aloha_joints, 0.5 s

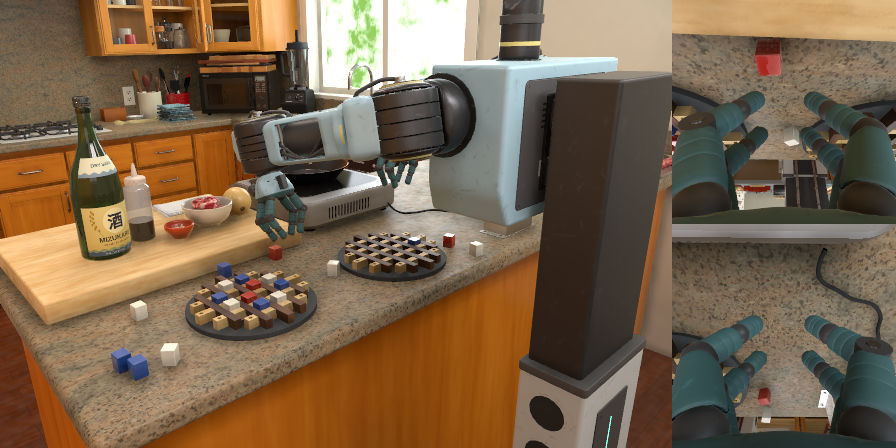R joints 102 43 -111 86 -80 78 -51, 534 -235 120, 0 0 -100, 3 -100 0, 34, tips 19 -25 131, 19 25 131, -19 25 131, -19 -25 131. L joints 78 19 -85 54 -85 101 -51, 517 141 71, -38 -3 -93, 6 -100 1, 32, tips 19 25 131, 19 -24 131, -19 -23 131, -19 23 131. Torso joints 792. Base. Camera -426 784 469, 73 -61 -32, -65 -76 -2
[1.363, 0.334, -1.486, 0.944, -1.490, 1.762, -0.890, 0.29, 0.019, 0.025, 0.131, 0.019, -0.024, 0.131, -0.019, -0.023, 0.131, -0.019, 0.023, 0.131, 1.778, 0.757, -1.939, 1.502, -1.401, 1.360, -0.898, 0.31, 0.019, -0.025, 0.131, 0.019, 0.025, 0.131, -0.019, 0.025, 0.131, -0.019, -0.025, 0.131, 0.792, 0.000, 0.000, 0.000]

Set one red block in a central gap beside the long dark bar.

[1.359, 0.303, -1.499, 0.832, -1.509, 1.753, -0.973, 0.29, 0.019, 0.024, 0.131, 0.019, -0.024, 0.131, -0.019, -0.023, 0.131, -0.019, 0.023, 0.131, 1.778, 0.756, -1.939, 1.501, -1.400, 1.361, -0.898, 0.31, 0.019, -0.025, 0.131, 0.019, 0.025, 0.131, -0.019, 0.024, 0.130, -0.019, -0.025, 0.131, 0.792, 0.000, 0.000, 0.000]
